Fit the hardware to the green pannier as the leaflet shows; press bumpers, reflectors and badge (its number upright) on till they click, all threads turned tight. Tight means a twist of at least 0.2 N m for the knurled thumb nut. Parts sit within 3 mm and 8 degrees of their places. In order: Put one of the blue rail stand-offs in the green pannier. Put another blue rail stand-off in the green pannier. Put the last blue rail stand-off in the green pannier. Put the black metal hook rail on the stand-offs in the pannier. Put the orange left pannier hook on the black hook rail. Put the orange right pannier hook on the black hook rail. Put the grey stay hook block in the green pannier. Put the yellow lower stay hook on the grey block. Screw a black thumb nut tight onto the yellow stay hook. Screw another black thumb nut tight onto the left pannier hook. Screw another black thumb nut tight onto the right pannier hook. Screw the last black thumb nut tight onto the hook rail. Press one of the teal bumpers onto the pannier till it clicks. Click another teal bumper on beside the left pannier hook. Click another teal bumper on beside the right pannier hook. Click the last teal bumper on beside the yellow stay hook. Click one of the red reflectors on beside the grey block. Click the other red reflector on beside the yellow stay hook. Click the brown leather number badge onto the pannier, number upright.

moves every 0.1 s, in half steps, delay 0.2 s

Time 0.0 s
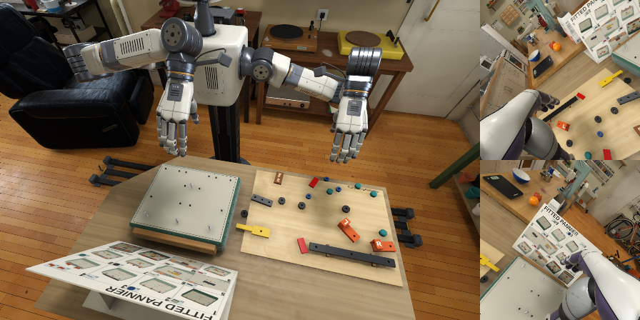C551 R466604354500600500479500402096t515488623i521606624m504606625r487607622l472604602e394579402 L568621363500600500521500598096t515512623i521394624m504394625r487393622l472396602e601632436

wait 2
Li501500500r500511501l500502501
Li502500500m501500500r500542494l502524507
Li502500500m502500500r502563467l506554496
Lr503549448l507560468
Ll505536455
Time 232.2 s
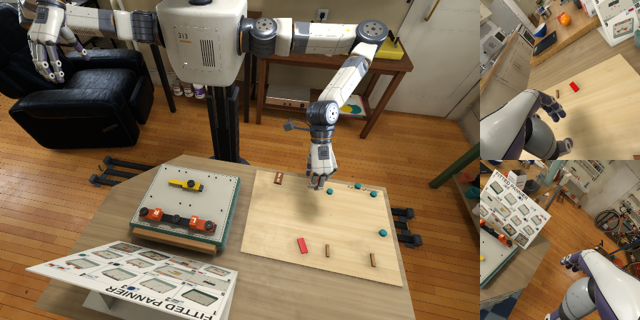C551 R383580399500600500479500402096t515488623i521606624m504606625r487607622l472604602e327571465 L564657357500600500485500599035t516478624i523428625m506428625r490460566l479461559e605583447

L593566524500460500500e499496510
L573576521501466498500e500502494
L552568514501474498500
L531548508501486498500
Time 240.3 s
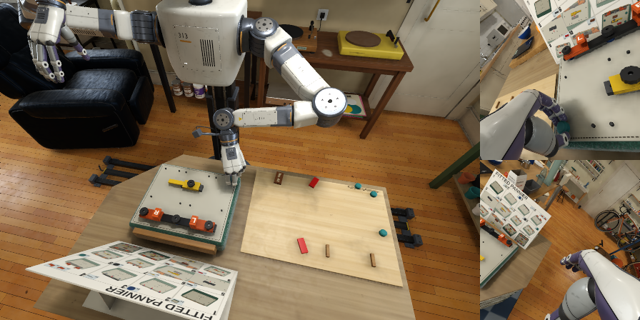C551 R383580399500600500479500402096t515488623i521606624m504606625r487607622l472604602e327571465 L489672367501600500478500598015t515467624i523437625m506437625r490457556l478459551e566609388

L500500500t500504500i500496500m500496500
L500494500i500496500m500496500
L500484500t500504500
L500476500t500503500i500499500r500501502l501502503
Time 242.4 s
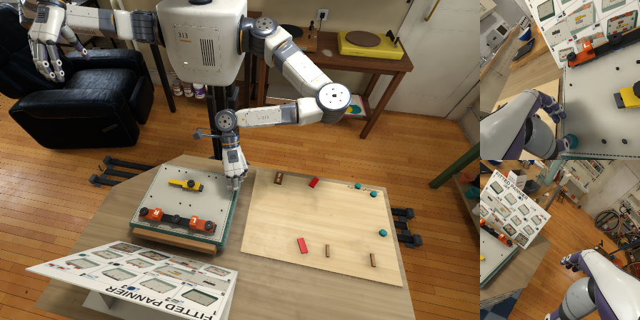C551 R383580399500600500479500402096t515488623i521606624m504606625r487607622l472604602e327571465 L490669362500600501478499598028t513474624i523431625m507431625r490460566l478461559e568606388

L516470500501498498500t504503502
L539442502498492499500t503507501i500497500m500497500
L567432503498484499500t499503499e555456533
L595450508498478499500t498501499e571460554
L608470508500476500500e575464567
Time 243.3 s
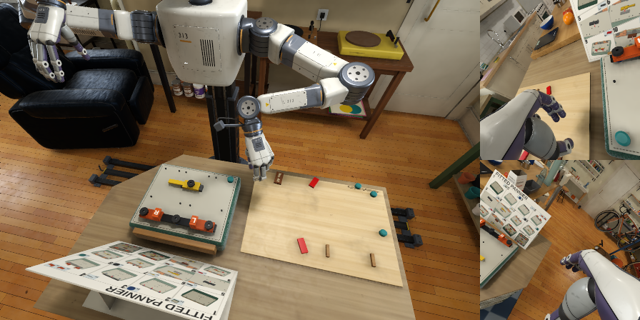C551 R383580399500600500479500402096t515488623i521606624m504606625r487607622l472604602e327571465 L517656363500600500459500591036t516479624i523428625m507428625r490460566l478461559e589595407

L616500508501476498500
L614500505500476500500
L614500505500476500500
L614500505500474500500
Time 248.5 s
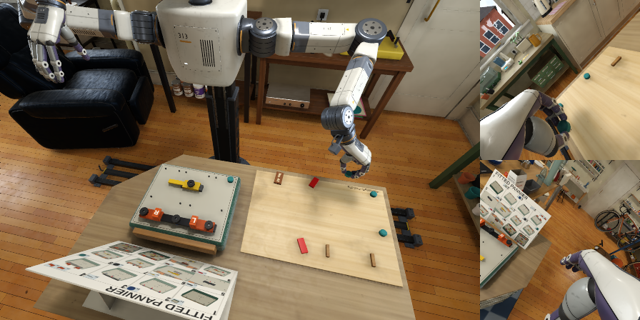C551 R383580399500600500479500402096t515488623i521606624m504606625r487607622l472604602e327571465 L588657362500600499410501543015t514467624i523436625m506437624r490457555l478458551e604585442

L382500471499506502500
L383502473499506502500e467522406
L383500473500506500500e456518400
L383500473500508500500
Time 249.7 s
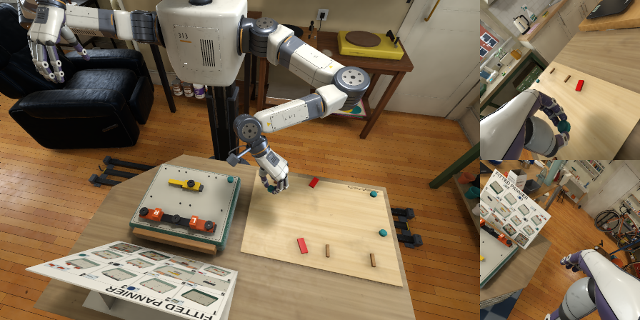C551 R383580399500600500479500402096t515488623i521606624m504606625r487607622l472604602e327571465 L518656346500600498416501555015t514467624i523436625m506437624r490457555l478458551e571597389

L385512472500508500500e395496443
L389528473500506500500e396508454
L410544480500506500500
L441554489
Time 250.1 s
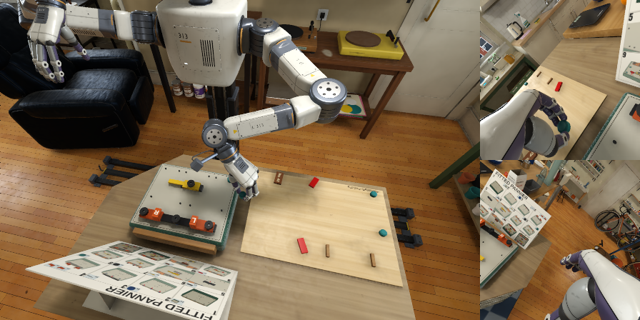C551 R383580399500600500479500402096t515488623i521606624m504606625r487607622l472604602e327571465 L495658341500600497419501559015t514467624i523436625m506437624r490457555l478458551e551598377

L470546494498502501500
L490526497
hold
hold
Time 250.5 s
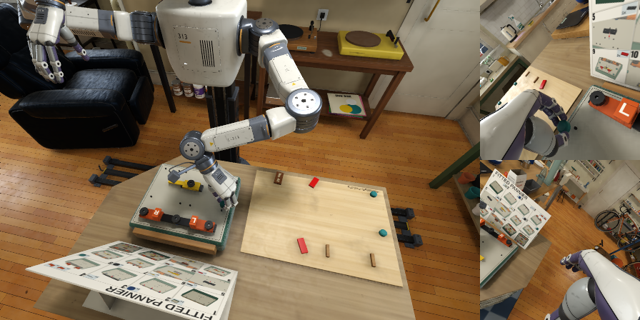C551 R383580398500600500479500402096t515488623i521606624m504606625r487607622l472604602e327571465 L484667338500600497420502560015t514467624i523436625m506437624r490457555l478458551e542603375

hold
hold
L499504498502500501500
L497508495
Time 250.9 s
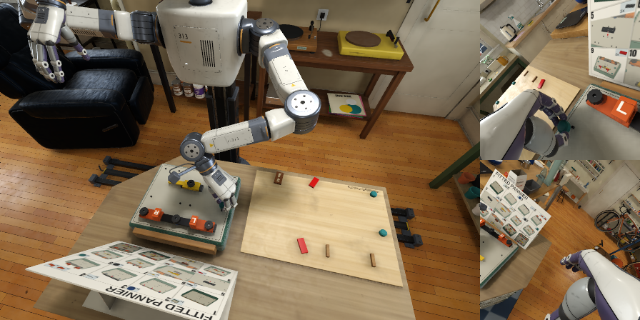C551 R383580399500600500479500402096t515488623i521606624m504606625r487607622l472604602e327571465 L484667338499600496420502560015t514467624i523436625m506437624r490457555l478458551e542603375

L496510493501500502500
L496510493501500502500
L496508493503500503500
L497508495
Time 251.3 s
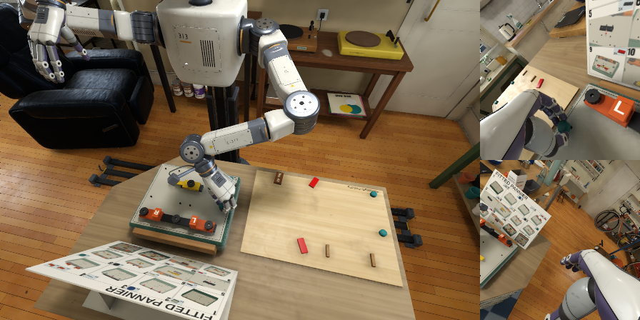C551 R383580399500600500479500402096t515488623i521606624m504606625r487607622l472604602e327571465 L483669337498600498420500560015t514467624i523436625m506437624r490457555l478458551e542603375

L499508498
L500508500
L500508500
L500510500
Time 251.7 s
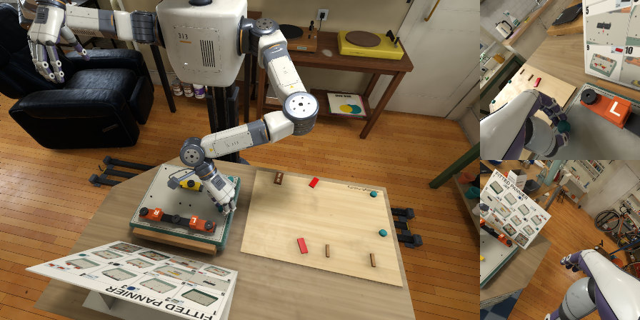C551 R383580399500600500479500402096t515488623i521606624m504606625r487607622l472604602e327571465 L483670337497600499420498560015t514467624i523436625m506437624r490457555l478458551e541604375

L500510500
hold
hold
Lt501493498i500504499m500503499
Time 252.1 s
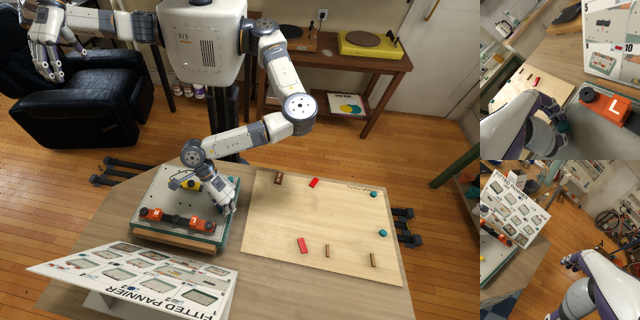C551 R383580399500600500479500402096t515488623i521606624m504606625r487607622l472604602e327571465 L483672336497600499420499560015t514467624i523436625m506437624r490457555l478458551e541605375

Lt500501500i500501500m500501500
Lt500502500i500498500m500498500
L500502500t500504500i500496500m500496500
L499494502501500496500i500496500m500495500
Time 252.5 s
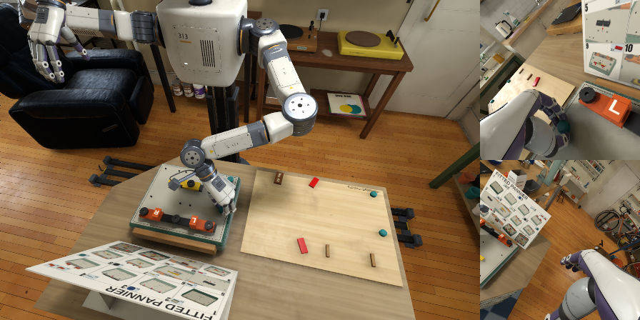C551 R383580399500600500479500402096t515488623i521606624m504606625r487607622l472604602e327571465 L483672336497600499420499560018t514469624i524435625m506437624r490457555l478458551e541605375

L498484499502500494500m500497500
L498478499t501503500r500501502l500501501
L501478496501500498500t501503500r500504503l500502505
L518484486t501503500m500499500r500501505l500501504e511480499
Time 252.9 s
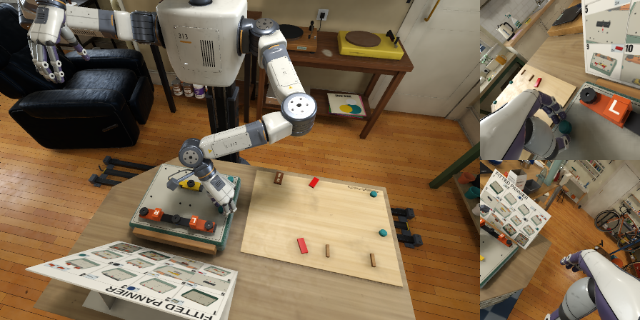C551 R383580399500600500479500402096t515488623i521606624m504606625r487607622l472604602e327571465 L482670336500600500420500561025t514472624i524431625m506432624r490457556l478459551e540604375

L534492474t501502501m500499501r500501504l501502504e524484504
L529500477r500499505l501501504e521494506
L513504489l501501504e508500502
L502508499r500500503
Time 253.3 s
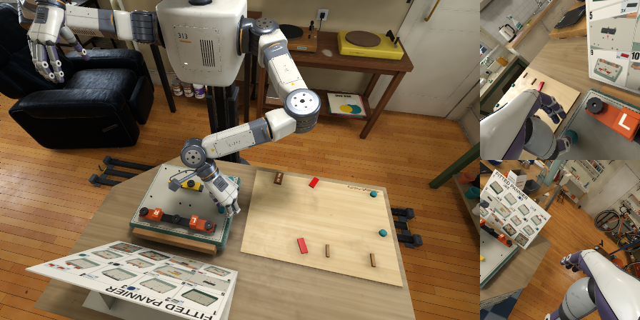C551 R383580399500600500479500402096t515488623i521606624m504606625r487607622l472604602e327571465 L486667333500600500420500560029t515475624i524431625m506431625r490459561l479461556e542602375

L498510499
L499514502r500500502
L500520500t500501500r500500501
L502522501
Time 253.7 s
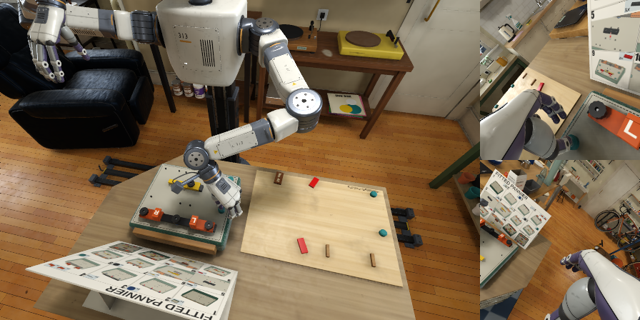C551 R383580399500600500479500402096t515488623i521606624m504606625r487607622l472604602e327571465 L487668333500600499420500560028t515474624i524431625m506431625r490459565l479461559e543602375

L502524501
Lt501502500
hold
Lt501503501
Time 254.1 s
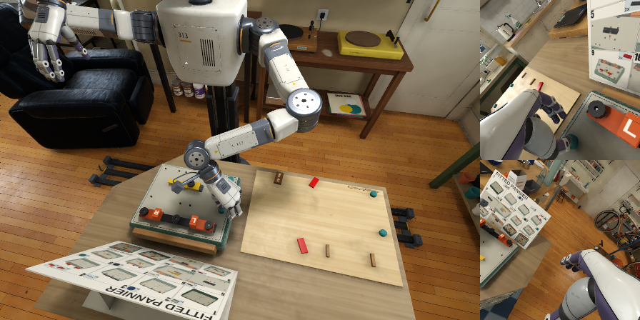C551 R383580399500600500479500402096t515488623i521606624m504606625r487607622l472604602e327571465 L487669333499600499420500560028t514474624i524431625m506431625r490459566l479461559e543602376

hold
Lt501504502
L509502498t502508502i500497500m500497500
L519470499
L543442495t501508501
L574432493501502498500t499501500e566456517
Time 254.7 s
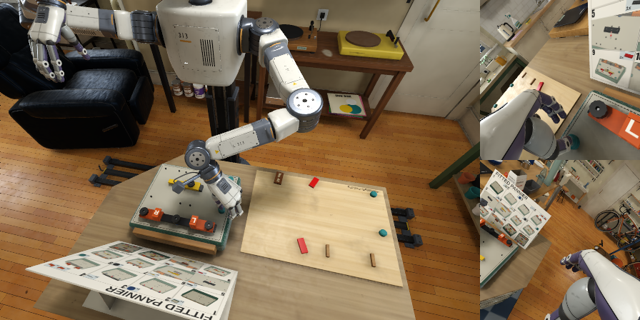C551 R383580399500600500479500402096t515488623i521606624m504606625r487607622l472604602e327571465 L489667333500600500420500561036t516479625i524429625m506429625r490459566l479461559e545601376

L600450495t499498499e587460531
L616472493500502500500t499497499e596474544
L622488491500502500500e596484552
L623498487e591486557
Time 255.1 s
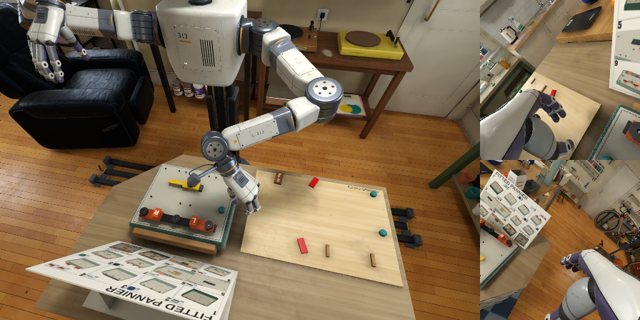C551 R383580399500600500479500402096t515488623i521606624m504606625r487607622l472604602e327571465 L506657331500600500421500561036t515479624i524428625m506428625r490459566l479461559e560594381

L621500488501502498500e582488559
L622500491e575490561
L622500493500502500500e570490564
L624500491500502500500e564490564
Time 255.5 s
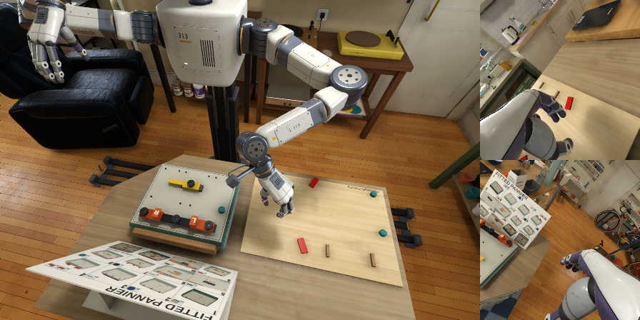C551 R383580398500600500479500402096t515488623i521606624m504606625r487607622l472604602e327571465 L530656329501600500422500563035t515479624i524428625m506428625r490459566l479461559e577592393

L623500489e556488562
L623500489500502500500
L623500489500502500500
L622500491
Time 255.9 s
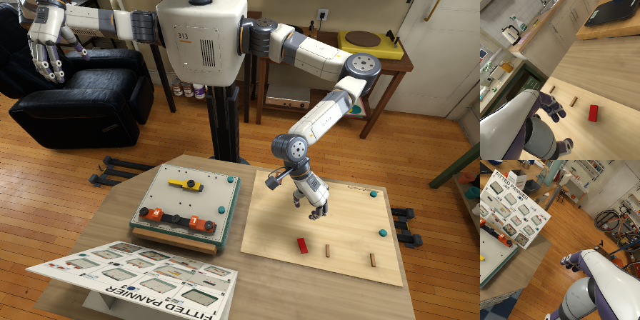C551 R383580399500600500479500402096t515488623i521606624m504606625r487607622l472604602e327571465 L555656327500600501423500564035t515479624i524428625m506428625r490459566l479461559e588590405

L620500490499502498500
L622500491
L622500491498504499500
L622502491
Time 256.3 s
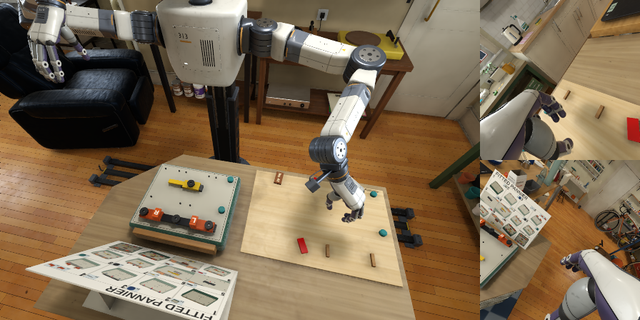C551 R383580399500600500479500402096t515488623i521606624m504606625r487607622l472604602e327571465 L579656325501600501424500565035t515479624i524428625m506428625r490459566l479461559e595590415

L620512490500502500500
L618526490501502498500
L608546491e499504498
L595566492e491508485
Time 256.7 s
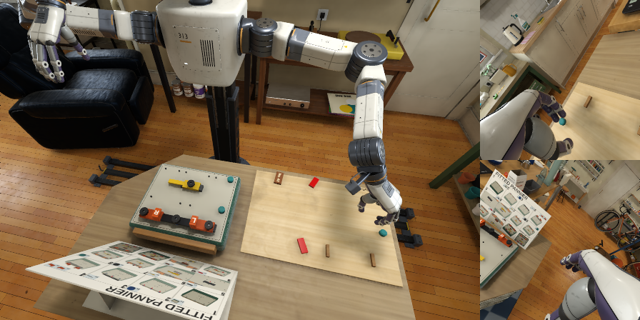C551 R383580399500600500479500402096t515488623i521606624m504606625r487607622l472604602e327571465 L603659323501600501425500566035t515479624i524428625m506428625r490459566l479461559e597590419

L576576493498502499500
L555570494
L532550496
L513524499
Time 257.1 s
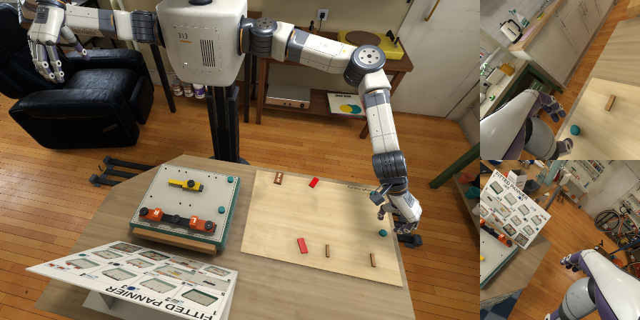C551 R383580399500600500479500402096t515488623i521606624m504606625r487607622l472604602e327571465 L619672322501600501426500567035t515479624i524428625m506428625r490459566l479461559e595593416

hold
hold
hold
hold
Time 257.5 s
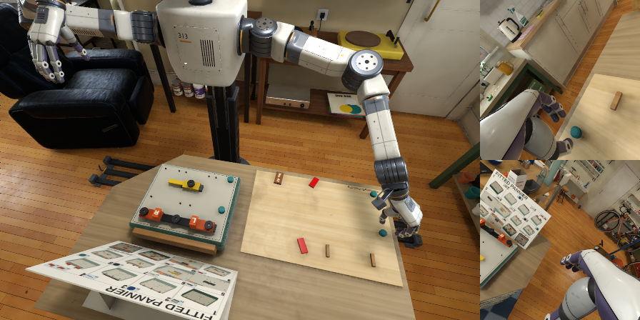C551 R383580399500600500479500402096t515488623i521606624m504606625r487607622l472604602e327571465 L621675322501600500426501567035t515479624i524428625m506428625r490459566l479461559e594594415

L500502500
L500502500
L500502500
hold
hold
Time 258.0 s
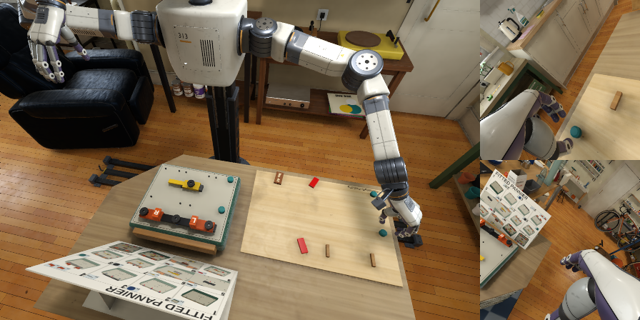C551 R383580399500600500479500402096t515488623i521606624m504606625r487607622l472604602e327571465 L621675322501600500426501567035t515479624i524428625m506428625r490459566l479461559e594594414

L498518499
L498536499
L498552499
L501552498499500502500
L501544498t500495499i500502500m500503499
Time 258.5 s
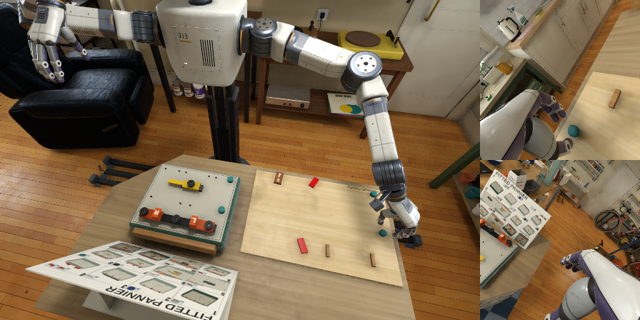C551 R383580399500600500479500402096t515488623i521606624m504606625r487607622l472604602e327571465 L621680322501600500426501567035t515479624i524428625m506428625r490459566l479461559e593596412

L500530500t500496500i500504500m500505500
Lt500489500i500511500m500511500
Lt500493501i500508501m500507501
L500506500t500494499i499503499m500502499
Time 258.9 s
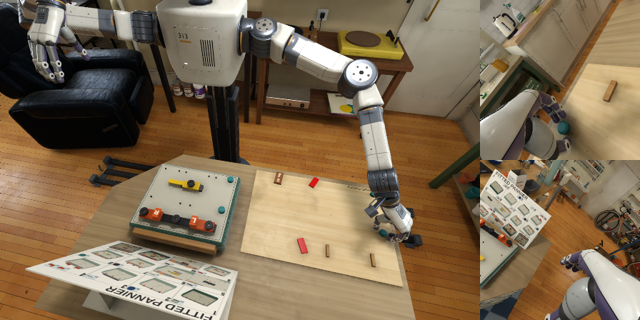C551 R383580399500600500479500402096t515488623i521606624m504606625r487607622l472604602e327571465 L621687321500600500426500567029t515475624i524431625m506432625r490459566l479461559e591599410

L502506499502498501500t501487496i499505498m500505497r500500497l500500498
Lt501482494i499507497m500508496l501500497
L502500499501500498500t501484495r500500497
L501476498r500500497l501499497
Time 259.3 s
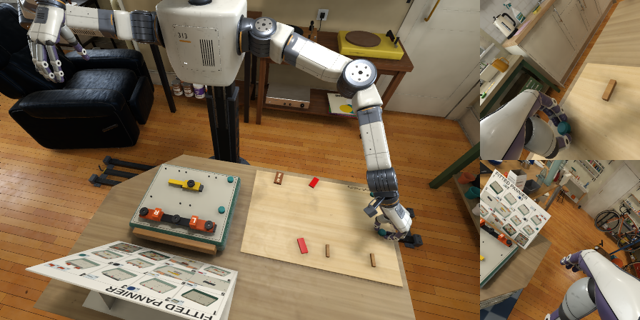C551 R382580399500600500479500402096t515488623i521606624m504606625r487607622l472604602e327571465 L620687322500600501425499567016t516469624i523438625m506438624r490459564l479461558e591599410

L501450498t501486496i499507498
L502436501r500500497l500500498
L499444502r500500497l500500498
L499464502
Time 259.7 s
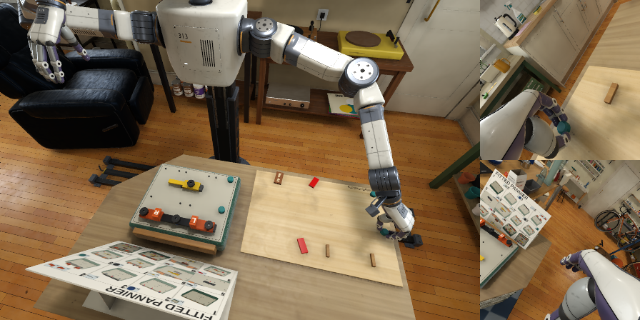C551 R383580398500600500479500402096t515488623i521606624m504606625r487607622l472604602e327571465 L621681321501600501426500567016t515469624i524438625m506438624r490459560l480460555e593596413

hold
Lr499499498l500499499
hold
hold
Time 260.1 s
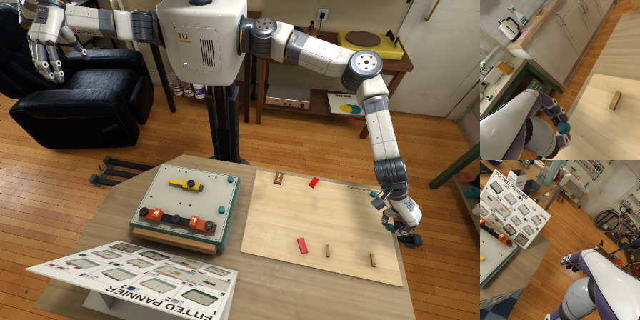C551 R383580399500600500479500402096t515488623i521606624m504606625r487607622l472604602e327571465 L621675322501600501426500567016t515469624i524438625m506438624r491459558l479460553e594594415

L481480503500502500500r500499499l500499499
L459460506499504502500
L434440507499508502500
L418432512500508500500
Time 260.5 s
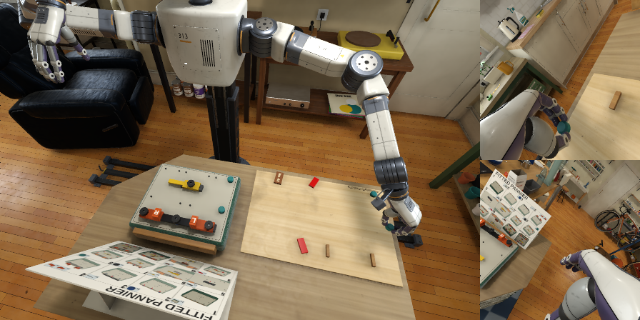C551 R383580398500600500479500402096t515488623i521606624m504606625r487607622l472604602e327571465 L618673322501600501426500568016t515469624i524438625m506438624r490458556l478459551e595593417

L405434514500508500500
L397446514499508502500
L391464515501510502500e505486503
L386478516502510501500
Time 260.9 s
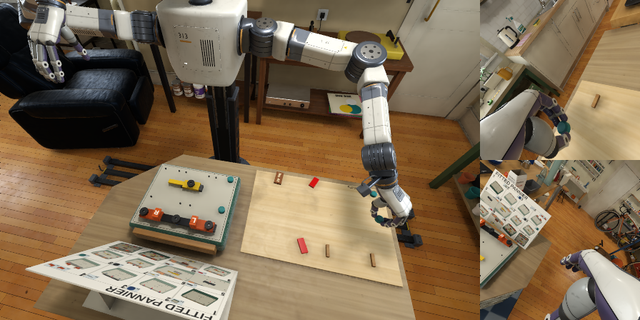C551 R383580399500600500479500402096t515488623i521606624m504606625r487607622l472604602e327571465 L602660324501600500430501571016t515469624i524438625m506438624r490458556l478459551e598590422

L384490515502508501500
L384498517499508502500
L380500516499510502500
L382500517502508501500
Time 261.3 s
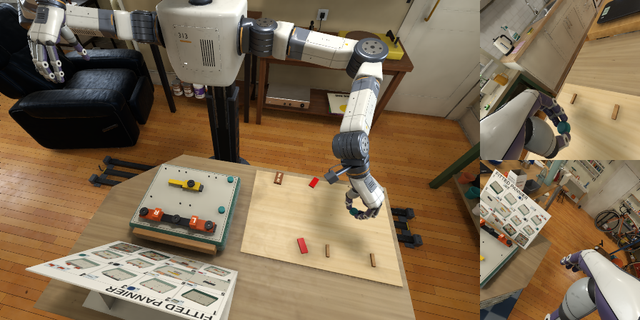C551 R383580399500600500479500402096t515488623i521606624m504606625r487607622l472604602e327571465 L580656327500600500434500575016t515469624i524438625m506438624r490458556l478459551e597589420

L382500516502508501500
L384500517501508502500e476502457
L384502517499510502500e470500451
L382500516500510500500
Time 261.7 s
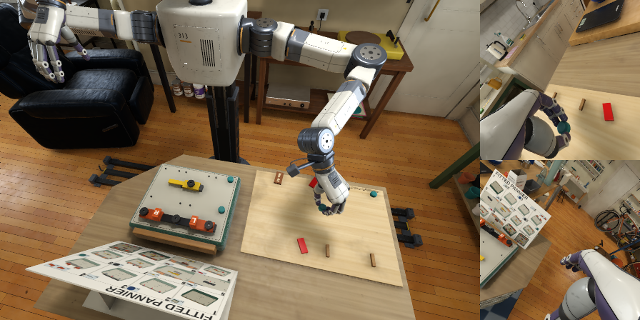C551 R383580399500600500479500402096t515488623i521606624m504606625r487607622l472604602e327571465 L556656331500600500439500579016t515469624i524438625m506438624r490458556l478459551e593590413

L384500517500508500500
L384500517502508501500
L382502517501508502500e446510438
L382502516499510502500e438504436
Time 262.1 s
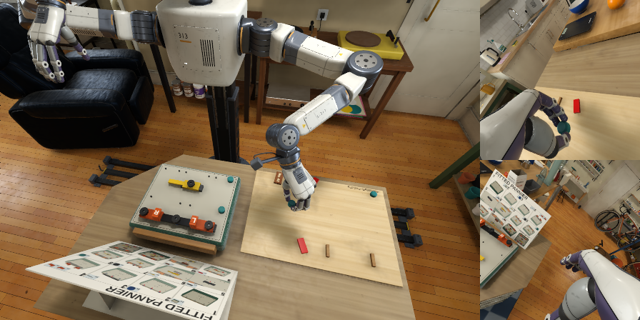C551 R383580399500600500479500402096t515488623i521606624m504606625r487607622l472604602e327571465 L533656334499600499443500582016t515469624i524438625m506438624r490458556l478459551e585591401

L384500515500510500500
L384500517500510500500
L382500516500508500500
L384500517499508502500e413508444
